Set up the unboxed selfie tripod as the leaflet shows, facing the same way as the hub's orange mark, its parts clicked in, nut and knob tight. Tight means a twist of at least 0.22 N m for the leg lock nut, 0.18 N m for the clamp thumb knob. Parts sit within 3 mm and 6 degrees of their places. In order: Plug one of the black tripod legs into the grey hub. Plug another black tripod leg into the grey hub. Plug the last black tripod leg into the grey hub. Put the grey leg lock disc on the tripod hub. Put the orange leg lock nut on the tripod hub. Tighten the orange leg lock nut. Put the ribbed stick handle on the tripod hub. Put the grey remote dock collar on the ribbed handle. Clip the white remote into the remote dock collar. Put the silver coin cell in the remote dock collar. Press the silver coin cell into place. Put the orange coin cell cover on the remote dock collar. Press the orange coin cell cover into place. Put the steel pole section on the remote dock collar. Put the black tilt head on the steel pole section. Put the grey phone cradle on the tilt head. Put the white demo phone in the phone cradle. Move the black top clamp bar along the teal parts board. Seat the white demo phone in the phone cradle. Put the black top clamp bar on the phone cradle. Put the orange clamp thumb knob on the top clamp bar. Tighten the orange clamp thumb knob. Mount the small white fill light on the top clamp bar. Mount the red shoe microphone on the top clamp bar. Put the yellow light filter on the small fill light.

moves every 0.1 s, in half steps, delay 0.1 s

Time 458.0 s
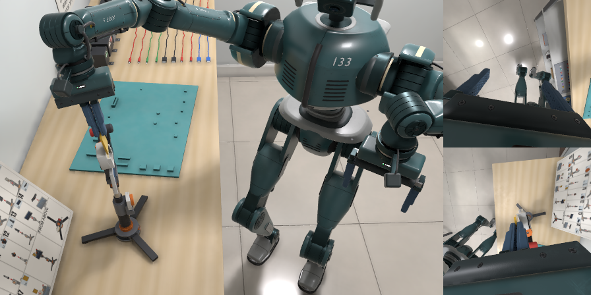C545 R435653404517596478404511476003e459624480 L576673379500600499415501553110e650631389

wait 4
R498502502
R496506504498500502500
R496508504
R498508504498500502500
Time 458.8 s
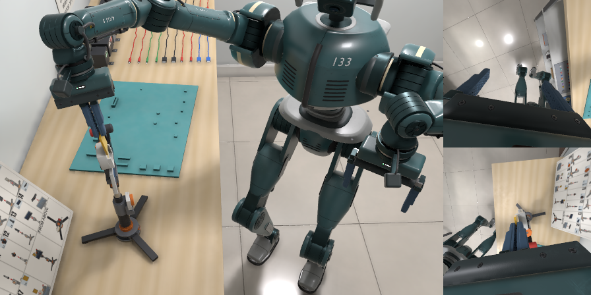C545 R435654405516596477404510476003e457624482 L576673379500600499415500553110e650631389

R500508502
R502506500
R500506500
R500508502
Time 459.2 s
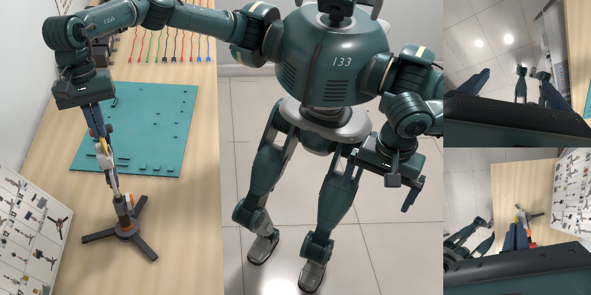C545 R435655405515596476403510476003e457624483 L576673379500600499415500553110e650631389

R500508502
R502510500
R502510498
R502510500
